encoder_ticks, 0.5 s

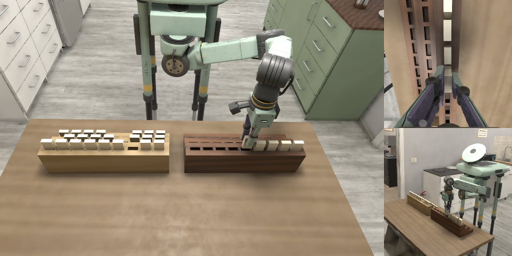R joints -80 109 69 96 67 107 66, 644 216 154, 0 0 -100, 100 0 0, 11. Torso joints 571. Base. Camera 1135 -19 742, -67 8 -74, 4 100 7
1143,3293,2837,3145,2815,3266,2798,11,571,0,0,2048

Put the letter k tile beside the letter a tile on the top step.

1139,3282,2846,3163,2823,3254,2792,0,571,0,0,2048
